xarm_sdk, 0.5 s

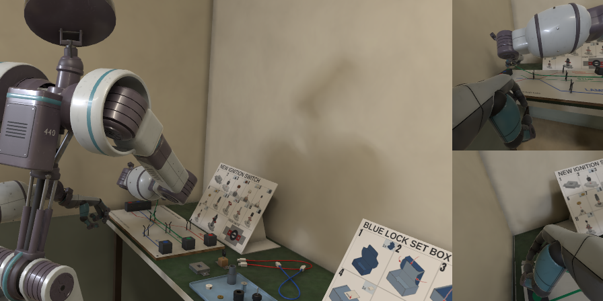R 848 185 860, 65 32 -68, 50 -87 6, 1, tips 25 42 133, 27 71 136, 9 56 79. L 453 201 831, 14 -49 -86, -98 6 -19, 10, tips 24 -37 134, 26 -79 135, 8 -54 93. Base. Camera -975 -981 1481, 90 41 -17, 42 -91 6
right.set_servo_cartesian([848.1, 185.3, 860.4, 174.7, -46.5, 33.7])
right.set_gripper_position(8)
right.move_thumb(25.4, 41.9, 133.3)
right.move_index(26.9, 70.7, 136.0)
right.move_middle(8.7, 56.1, 78.6)
left.set_servo_cartesian([453.1, 200.9, 830.8, -167.6, -28.3, -99.2])
left.set_gripper_position(68)
left.move_thumb(24.2, -37.0, 133.5)
left.move_index(26.4, -79.4, 135.4)
left.move_middle(8.3, -54.4, 92.8)
base.move(0.0, 0.0, 0.0)

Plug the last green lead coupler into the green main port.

right.set_servo_cartesian([839.4, 147.6, 849.7, 174.0, -42.2, 33.3])
right.set_gripper_position(0)
right.move_thumb(28.0, 59.8, 124.8)
right.move_index(30.9, 53.2, 124.6)
right.move_middle(8.8, 56.1, 78.7)
left.set_servo_cartesian([453.2, 200.9, 830.6, -167.6, -28.3, -99.2])
left.move_thumb(24.3, -37.5, 132.9)
left.move_index(26.3, -79.6, 135.4)
left.move_middle(8.3, -54.4, 92.9)
